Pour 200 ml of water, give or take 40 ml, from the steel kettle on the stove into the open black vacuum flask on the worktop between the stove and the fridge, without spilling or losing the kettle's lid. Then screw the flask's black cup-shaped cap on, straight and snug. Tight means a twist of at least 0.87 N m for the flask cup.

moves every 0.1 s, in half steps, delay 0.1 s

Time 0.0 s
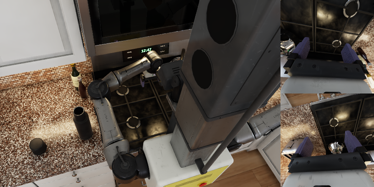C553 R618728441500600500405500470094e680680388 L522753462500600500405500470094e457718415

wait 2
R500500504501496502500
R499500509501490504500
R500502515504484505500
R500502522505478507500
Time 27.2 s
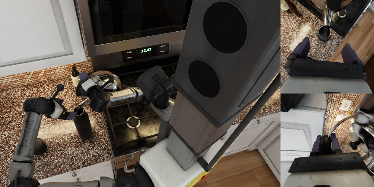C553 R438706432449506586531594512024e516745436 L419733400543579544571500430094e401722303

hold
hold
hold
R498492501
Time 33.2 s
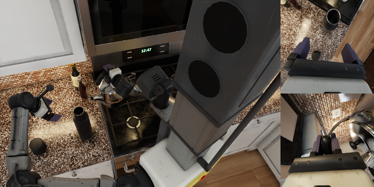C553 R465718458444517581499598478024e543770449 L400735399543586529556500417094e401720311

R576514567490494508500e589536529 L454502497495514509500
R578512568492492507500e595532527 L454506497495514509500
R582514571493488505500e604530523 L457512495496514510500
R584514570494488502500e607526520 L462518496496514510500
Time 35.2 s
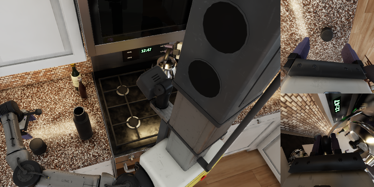C553 R551741527413522544502591458024e632772449 L366766389520598502508500400094e401727320

R585520563493494505500e498492507 L476540494500514511500
R579522559493494503500e492488512 L479540495499514509500
R567526549493494503500e490488513 L484540498499514509500
R552530540493496503500e492490512 L490542502502516510500
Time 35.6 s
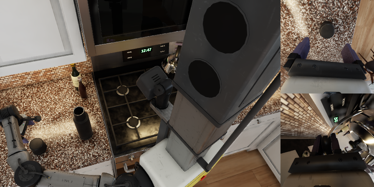C553 R568747539410522539503590457024e630771450 L361774387513599499498500400094e401730320

R534536527e494498507 L496546501502516510500
R519534516494498502500e491504504 L501544502502514510500
R507530508e493506503 L501544504502512510500
R501526504e497508497 L502542506502512510500
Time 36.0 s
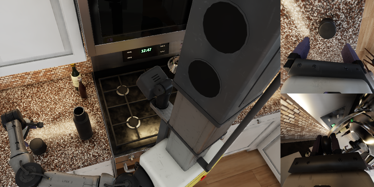C553 R575755543409521536503590457024e628772450 L360783387506600499487500401094e401733318

R501518504e499504498 L505538507501512508500
R501512502e500502500 L507530506502510506500
R501504502 L502520506501508504500
R498504501 L501514504
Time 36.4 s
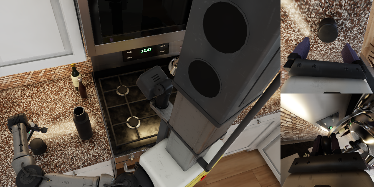C553 R575760544409521536503590456024e628774450 L361790387501600500480500402094e401736317

hold
L501502502
hold
hold
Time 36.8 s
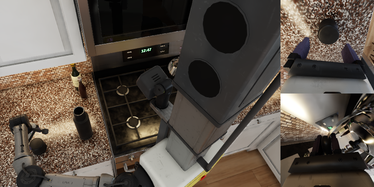C553 R575760544409521536503589455024e628774450 L361792387500600500479500402094e401736317

R500494500498502501500
hold
hold
hold
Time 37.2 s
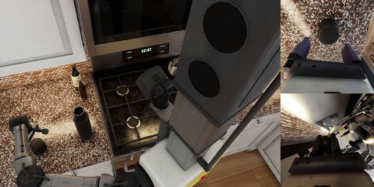C553 R575760544409521537502589455024e628774449 L361792387500600500479500402094e401736317

hold
R501494502498502501500
hold
hold
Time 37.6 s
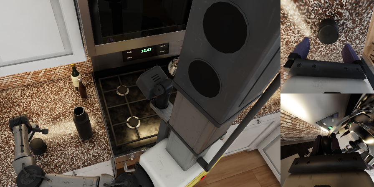C553 R575760544410521537502589455024e629774449 L361792387500600500479500402094e401736317

hold
R499498503500498500531 L501506502
L503516501
R501498502500500500500 L504530499
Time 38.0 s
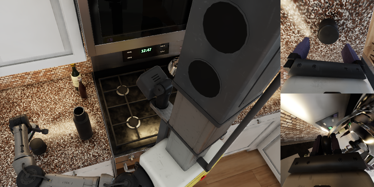C553 R575760544409521536502589455024e628774450 L361793387500600500479500402094e401737317

R503498501 L505540496
R509506496499498498500 L505546496
R520504490 L503544497
R535494484499498498500 L502542499
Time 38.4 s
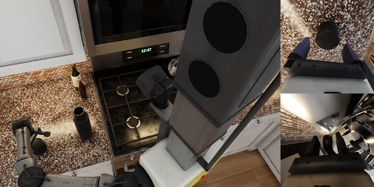C553 R576760543409521536503590456055e629774449 L362801387500600500479500402094e402741317

R549482478 L500542500
R560464468501500497500 L500542500
R563448458503500497500 L500538500
R552430452507500495500 L500528500
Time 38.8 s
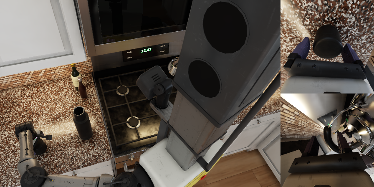C553 R587755538409522536504590456055e639772444 L362809387500600500479500402094e402745318

R533420448509498494508 L500518500500500500460
R500420446510498494500 L500508500501500502460
R470426445512500493520e530482484 L500504500501500502460
R437442443512500493500 L499500498500500500460
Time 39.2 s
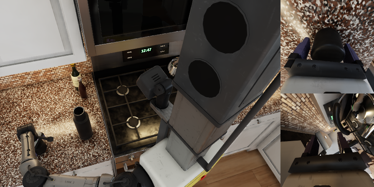C553 R591739527410523537508592462055e647768440 L362813387500600500479500402084e403746318

R413456444510500494530 L500500500500502500460
R394470445510500494500 L500500500500502500490
R384480445512500493518 L500500500500500500490
R377490445516498492500 L500500500500498500490
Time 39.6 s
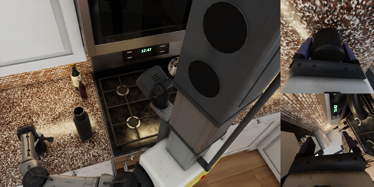C553 R573731516412525540513594469088e647766440 L362813387500600500478500402081e403746318

R375494444518498491500 L500498500
R377500443519500488500 L500490500
R377504443519500488500 L500476500
R377508443521500487500 L498458501
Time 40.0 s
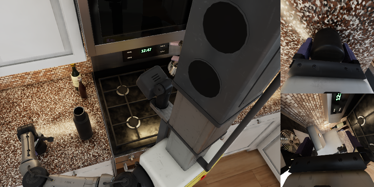C553 R547730504414527543521596481093e643761447 L363812387500600500479500402081e402745318

R375508444521500487500e405530548 L497442499e492468490
R375508444523500487500e385542547 L500422500
R375508444523500487500e377538542 L504410500
R376510442523500487500e374530535 L514402503
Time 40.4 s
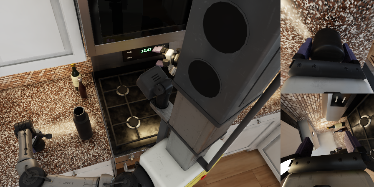C553 R522732493416528547529595496093e621768456 L363799387500600500479500402081e401738315

R380510440523500487500e373524527 L523402504
R386514435526500483500e378520518 L535404506
R396518427529500482500e383516510 L545406506
R406524419533500480500e393514501 L552410505
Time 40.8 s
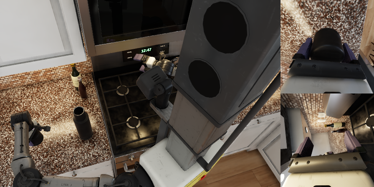C553 R498734480419528552540591512093e596772460 L368779388499600500479500402081e400730312

R416528413534500478500e399512495 L557412508
R425530407538500476500 L558412510
R429534401542500475500 L559412509
R432536398543502472500 L563420507
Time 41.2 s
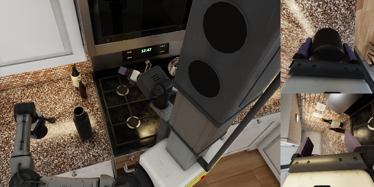C553 R481740462424526559553577534093e576775459 L379760389499600500479500402081e400723310

R434534397543502472500 L568428510
R434536399541500473500 L575442511
R432536400541500473500 L583454514
R432536398541500473500 L589470514e503480512
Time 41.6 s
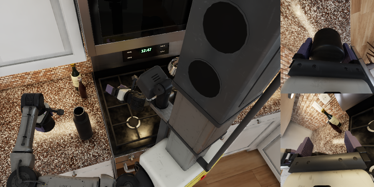C553 R467747441429521567566552554093e555773453 L394747391499600500479500402081e401719312

R431536396542500475500 L589482512
R432540400540500476500 L580490511
R433546402536500477500 L568494510
R435552407529500480500 L548496507
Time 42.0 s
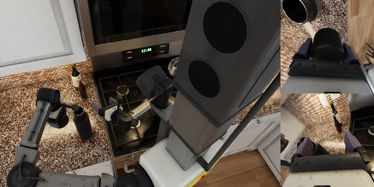C553 R453755420433513573574522564093e535771442 L411743394499600500479500402081e401717315

R438556413524500484500 L532496505
R448554428517500489500 L516498502
R459550445512500491500
R470538462507498495500
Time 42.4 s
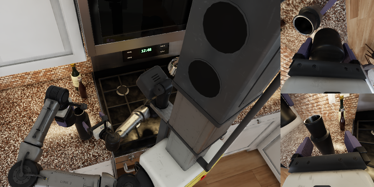C553 R441766403434507575575503566093e523772429 L417742394500600500479500402081e401716317

R480526476503498497500
R491512488
R497504497 L500500500
R500500500500500500500
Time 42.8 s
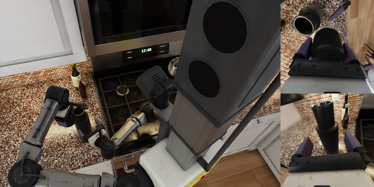C553 R437771399434507575575500566093e521773426 L417742394500600500479500402081e401716317

hold
hold
hold
R500500500
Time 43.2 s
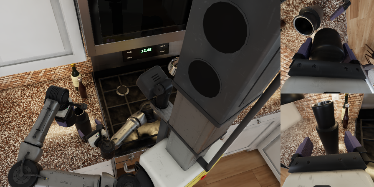C553 R437771399434507575575500566093e521773426 L417742394500600500479500402081e401716317

R501500497
L502500499
hold
hold
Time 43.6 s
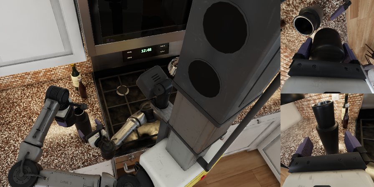C553 R437771399434507575575500566093e521773426 L417742394500600500479500402081e401716317

hold
R494506507
R489514515
R480524525
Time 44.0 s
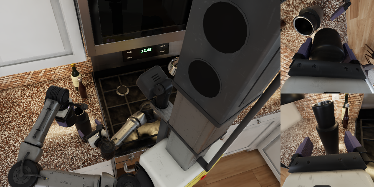C553 R437772399434507575575500566093e522774426 L417742394500600500479500402081e401716317

R473532534
R467536541
R465536542
R466530539
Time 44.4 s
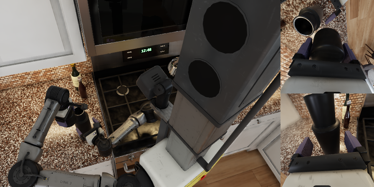C553 R431778407434507575575500566093e522774426 L417742394500600500479500402081e401716317

R471520535
R478510526
R487504516
R494500507
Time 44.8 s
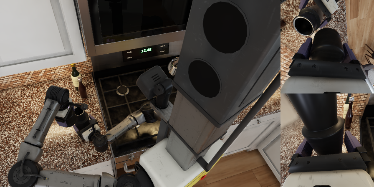C553 R425782413434507575575500566093e522774426 L417742394500600500479500402081e401716317

hold
hold
R500500500500500500460
R500500500500500500460
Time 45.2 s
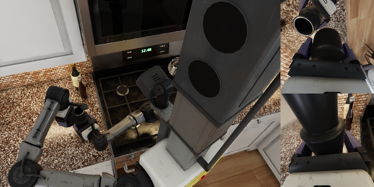C553 R425782414434507575575500566093e522774426 L417742394500600500479500402081e401716317

R500500500500500500460
hold
R500500500500500500460
R500500500500500500460
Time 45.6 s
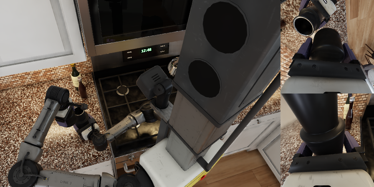C553 R425782414434507575575500566081e522774426 L417742394500600500479500402081e401716317

R500502500500500500490
R500502500500500500490
R500502500500500500490
hold
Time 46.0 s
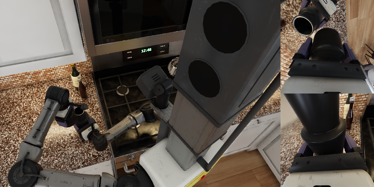C553 R425782414434507575575500566081e522774426 L417742394500600500479500402081e401716317

L500500500
hold
hold
L502500506
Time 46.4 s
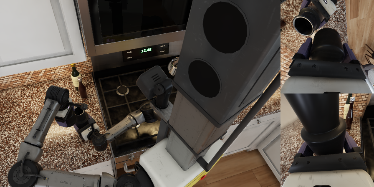C553 R425782413434507575575500566081e522774426 L417742394500600500479500402081e401716317

L507500512
L514502525
L520502535
L523504542
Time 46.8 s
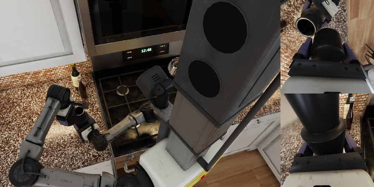C553 R425782413434507575575500566081e522774426 L419743398500600500479500402081e402716321

L527502545
L527504545
L525504542e511494545
L520506535e510496535
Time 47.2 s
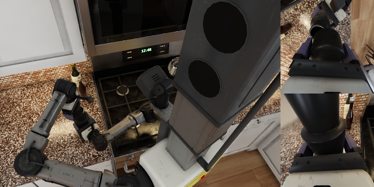C553 R425782414434507575575500566081e522774426 L424743407500600500479500402081e404716331

L514508525e507496523
L508510514
L502506506
hold
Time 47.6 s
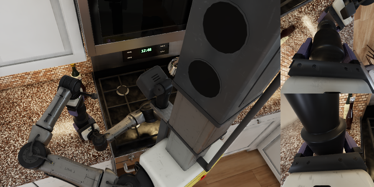C553 R425782413434507575575500566081e522774426 L427745411500600500479500402081e405715334

hold
L500500500
hold
L500502500
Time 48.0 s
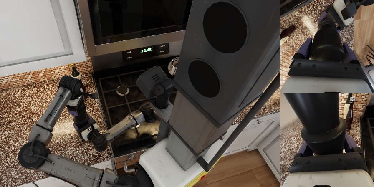C553 R425782413434507575575500566081e522774426 L427745411500600500479500402081e405715334

L500504500
L502508499
L502512499
L500512500
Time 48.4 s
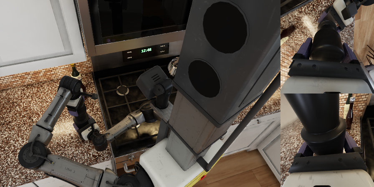C553 R425782413434507575575500566081e522774426 L427746411500600500479500402081e405716334

L500512500
L500512500
L502512499
L500512500
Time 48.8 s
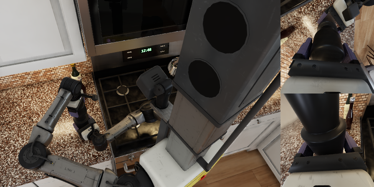C553 R425782413434507575575500566081e522774426 L427749411500600500479500402081e404717334

L500512500
L500512500
L500510500
L500512500
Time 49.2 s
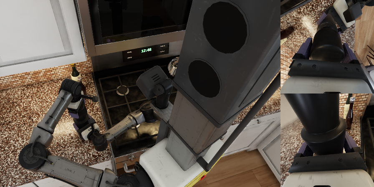C553 R425782413434507575575500566081e522774426 L427751411500600500479500402081e404719334

L500512500
L502512499
L500510500
L500512500
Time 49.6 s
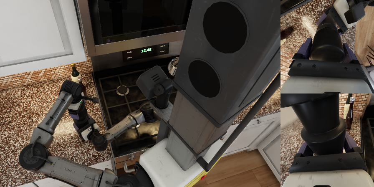C553 R425782413434507575575500566081e522774426 L427754411500600500479500402081e404720334

L500512500
L502512499
L500512500
L500512500
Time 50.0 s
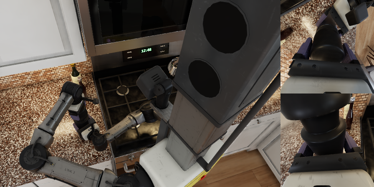C553 R425782413434507575575500566081e522774426 L427756411500600500479500402081e404721333

L500512500
L501510502
L500512500
L500512500
